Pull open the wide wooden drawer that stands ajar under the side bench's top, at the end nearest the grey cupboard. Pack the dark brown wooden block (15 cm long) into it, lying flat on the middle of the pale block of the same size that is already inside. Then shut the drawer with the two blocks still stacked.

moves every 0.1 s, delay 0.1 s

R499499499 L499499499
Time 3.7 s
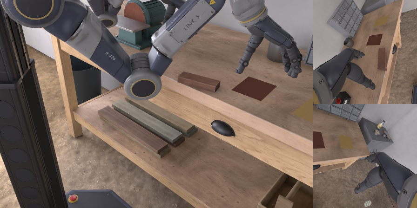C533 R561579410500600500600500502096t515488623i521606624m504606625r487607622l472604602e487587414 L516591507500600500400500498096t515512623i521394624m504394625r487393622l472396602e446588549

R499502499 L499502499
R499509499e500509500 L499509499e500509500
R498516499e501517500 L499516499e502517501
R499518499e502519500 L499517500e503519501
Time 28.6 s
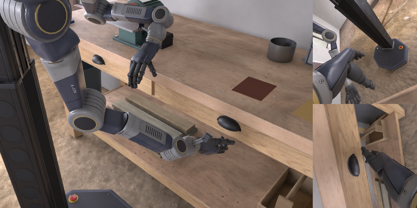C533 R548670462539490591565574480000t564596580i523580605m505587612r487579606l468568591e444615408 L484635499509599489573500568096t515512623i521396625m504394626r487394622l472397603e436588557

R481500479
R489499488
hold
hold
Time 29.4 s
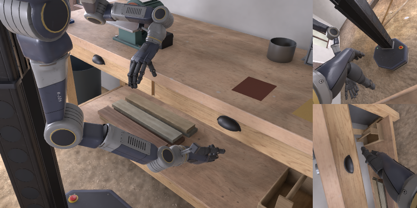C533 R541670454539489591565574481000t564596580i523580605m505584611r487579606l468568591e438616401 L484635499509599489573501568096t515512623i521396625m504394626r487394622l472397603e436588557

hold
hold
hold
hold
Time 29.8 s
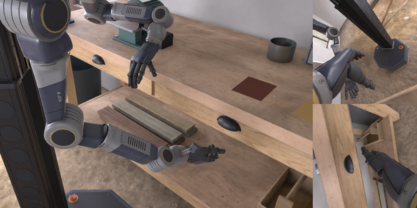C533 R541670454539489591565574481000t564596580i523580605m505584611r487579606l468568591e438616401 L484635499509599489573501568096t515512623i521396625m504394626r487394622l472397603e436588557

hold
hold
hold
hold
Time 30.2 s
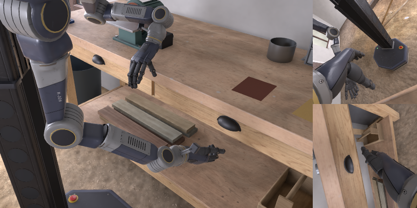C533 R541670454539489591565574481000t564596580i523580605m505584611r487579606l468568591e438616401 L484635499509599489573501568096t515512623i521396625m504394626r487394622l472397603e436588557

done
